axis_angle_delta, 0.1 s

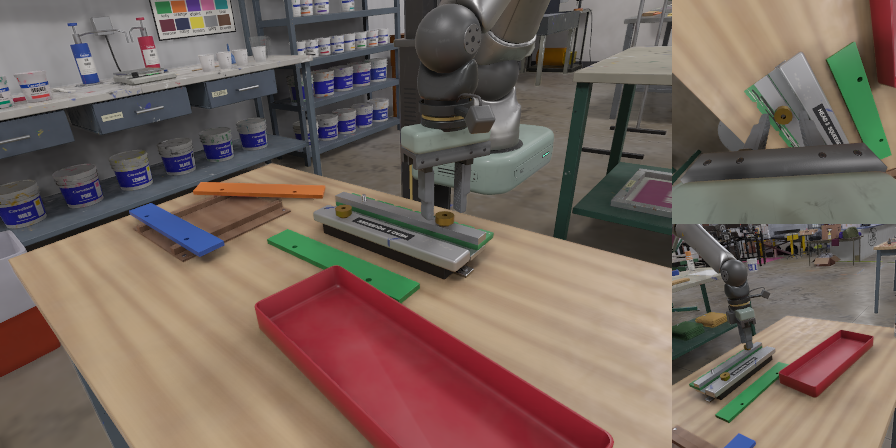R 211 -465 75, 0 0 -100, -47 -88 0, 42. Base. Camera 512 -961 341, -66 61 -44, 71 70 -9

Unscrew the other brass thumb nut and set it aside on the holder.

position: 0.1 0.0 -0.8; rotation: 0.00 0.00 -1.00 12.8
base: 0.0 0.0 0.0
